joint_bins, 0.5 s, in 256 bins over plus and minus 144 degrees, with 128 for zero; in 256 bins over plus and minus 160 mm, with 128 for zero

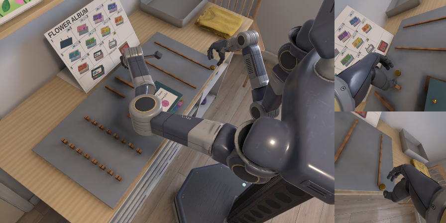R joints 28 2 8 120 7 -86 -10, 384 -377 72, 0 0 -100, 92 -40 0, 38, tips 15 20 124, 24 73 125, 7 73 125, -10 40 66, -22 39 60. L joints -1 79 -94 41 88 -42 -2, 653 -80 80, -1 -1 -100, -72 69 0, 38, tips 15 -21 124, 24 -74 126, 6 -73 125, -10 -40 66, -22 -39 60. Torso joints 602. Base. Camera 161 547 941, 24 -51 -83, -85 -53 7

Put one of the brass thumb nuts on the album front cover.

128 128 128 128 128 128 128 102 128 128 128 128 128 128 128 128 128 128 128 128 128 128 128 125 127 130 122 130 127 121 101 128 128 128 128 128 128 128 128 128 128 128 128 128 128 128 128 128 128 128
